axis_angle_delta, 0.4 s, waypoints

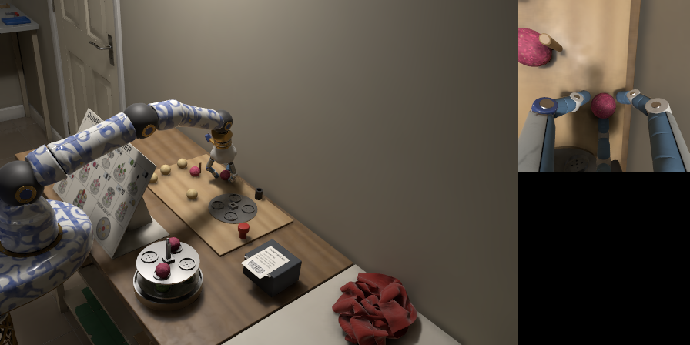R 753 66 893, 24 14 -96, 85 -50 14, 43, tips 0 -31 146, 25 15 146, -25 14 146. Base. Camera -189 -1107 1861, 58 62 -53, 76 -64 9

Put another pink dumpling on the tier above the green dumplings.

position: 0.0 0.0 0.1; gripper: 3.0; thumb: 0.0 0.7 0.1; index: -0.7 -0.4 0.0; middle: 0.7 -0.3 0.0
base: 0.0 0.0 0.0
